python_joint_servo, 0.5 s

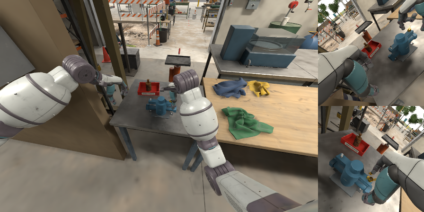R joints 48 13 -9 120 4 -105 21, 697 -207 139, 1 0 -100, 98 -17 1, 47, tips 23 12 153, 22 106 155, 9 54 92. L joints 84 44 -56 109 61 -72 19, 738 104 194, 0 0 -100, -80 60 0, 61, tips 21 -17 153, 33 -99 155, 9 -99 155. Torso joints 463. Base. Head -12 45. Camera 204 -17 624, 69 -15 -71, -21 -98 0
right.servo_j([0.830, 0.226, -0.160, 2.098, 0.075, -1.827, 0.370])
right.gripper.move(0.047)
right.move_thumb(0.023, 0.012, 0.153)
right.move_index(0.022, 0.106, 0.155)
right.move_middle(0.009, 0.054, 0.092)
left.servo_j([1.470, 0.770, -0.983, 1.900, 1.061, -1.248, 0.333])
left.gripper.move(0.061)
left.move_thumb(0.021, -0.017, 0.153)
left.move_index(0.033, -0.099, 0.155)
left.move_middle(0.009, -0.099, 0.155)
torso.move(0.463)
base.move(0.000, 0.000, 0.000)
head.move(-0.210, 0.790)

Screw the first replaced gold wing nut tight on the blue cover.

right.servo_j([0.830, 0.254, -0.191, 2.120, 0.059, -1.873, 0.450])
right.gripper.move(0.049)
right.move_thumb(0.022, 0.010, 0.153)
right.move_index(0.022, 0.105, 0.155)
left.servo_j([1.471, 0.770, -0.983, 1.901, 1.060, -1.249, 0.334])
head.move(-0.212, 0.790)
